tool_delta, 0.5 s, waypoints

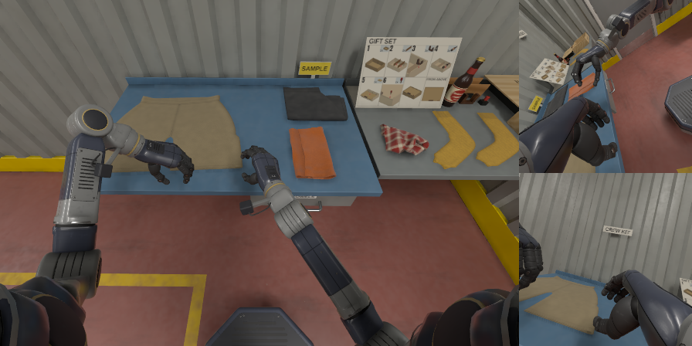R -42 515 418, -53 64 56, 3 -65 76, 40, tips 15 19 124, 21 74 126, 4 75 126, -13 75 121, -27 77 109. L -236 513 366, 0 100 0, -98 0 -18, 37, tips 15 -21 124, 21 -72 125, 4 -73 125, -12 -73 122, -27 -75 110. Base. Head 0 53. Camera 1507, 0 80 61, 100 0 0

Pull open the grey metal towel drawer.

R384411486479472499501t500500500i500501500m500500500r500500500l500500500 L500500500500500500499t500500500i500500500m500500500r500501500l500500500 E500500
